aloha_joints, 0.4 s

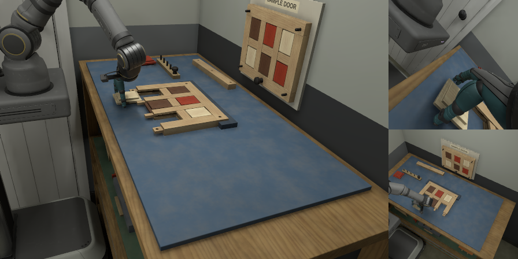R joints 17 33 -33 106 42 87 -160, 332 -157 28, 0 10 -99, 0 99 10, 81, tips 12 -8 104, 18 87 105, 3 87 105. Torso joints 525. Base. Camera 146 -1148 482, 37 79 -49, 92 -39 6
[0.301, 0.580, -0.573, 1.846, 0.741, 1.526, -2.787, 1.00, 0.012, -0.008, 0.104, 0.018, 0.087, 0.105, 0.003, 0.087, 0.105, 0.525, 0.000, 0.000, 0.000]

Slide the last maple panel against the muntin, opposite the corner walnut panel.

[0.331, 0.541, -0.603, 1.965, 0.723, 1.600, -2.877, 1.00, 0.012, -0.010, 0.103, 0.018, 0.088, 0.105, 0.003, 0.089, 0.105, 0.525, 0.000, 0.000, 0.000]
